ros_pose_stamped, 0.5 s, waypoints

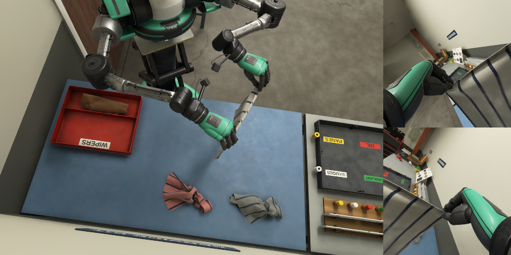R 683 -45 1267, 42 28 -86, 72 48 51, 0, tips 15 40 125, 19 51 126, 4 49 125, -13 47 122, -28 49 109. L 544 161 1254, 42 28 -86, -71 -49 -51, 0, tips 16 -44 125, 23 -51 126, 4 -49 127, -12 -47 121, -27 -49 109. Base. Camera 848 -331 2083, -29 21 -93, 43 90 7
right_pose: {position: {x: 0.6825, y: -0.0449, z: 1.2670}, orientation: {x: 0.454, y: 0.851, z: 0.231, w: 0.125}}
right_gripper: {position: 0.0000}
right_thumb: {thumb_x: 0.0154, thumb_y: 0.0399, thumb_z: 0.1249}
right_index: {index_x: 0.0193, index_y: 0.0509, index_z: 0.1256}
right_middle: {middle_x: 0.0042, middle_y: 0.0490, middle_z: 0.1254}
right_ring: {ring_x: -0.0126, ring_y: 0.0466, ring_z: 0.1217}
right_little: {little_x: -0.0280, little_y: 0.0492, little_z: 0.1094}
left_pose: {position: {x: 0.5440, y: 0.1607, z: 1.2541}, orientation: {x: -0.853, y: 0.451, z: -0.127, w: 0.230}}
left_gripper: {position: 0.0000}
left_thumb: {thumb_x: 0.0161, thumb_y: -0.0439, thumb_z: 0.1248}
left_index: {index_x: 0.0232, index_y: -0.0512, index_z: 0.1257}
left_middle: {middle_x: 0.0039, middle_y: -0.0491, middle_z: 0.1269}
left_ring: {ring_x: -0.0125, ring_y: -0.0469, ring_z: 0.1215}
left_little: {little_x: -0.0272, little_y: -0.0487, little_z: 0.1093}
base: {forward: 0.0000, left: 0.0000, turn_left: 0.000}

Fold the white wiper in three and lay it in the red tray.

right_pose: {position: {x: 0.6914, y: -0.0403, z: 1.2850}, orientation: {x: 0.456, y: 0.850, z: 0.231, w: 0.125}}
right_thumb: {thumb_x: 0.0175, thumb_y: 0.0624, thumb_z: 0.1156}
right_index: {index_x: 0.0194, index_y: 0.0376, index_z: 0.1203}
right_middle: {middle_x: 0.0048, middle_y: 0.0432, middle_z: 0.1223}
right_ring: {ring_x: -0.0126, ring_y: 0.0473, ring_z: 0.1217}
right_little: {little_x: -0.0279, little_y: 0.0494, little_z: 0.1093}
left_pose: {position: {x: 0.5537, y: 0.1671, z: 1.2541}, orientation: {x: -0.853, y: 0.451, z: -0.127, w: 0.230}}
left_thumb: {thumb_x: 0.0178, thumb_y: -0.0649, thumb_z: 0.1157}
left_index: {index_x: 0.0205, index_y: -0.0407, index_z: 0.1210}
left_middle: {middle_x: 0.0047, middle_y: -0.0409, middle_z: 0.1226}
left_ring: {ring_x: -0.0125, ring_y: -0.0468, ring_z: 0.1215}
left_little: {little_x: -0.0271, little_y: -0.0487, little_z: 0.1093}
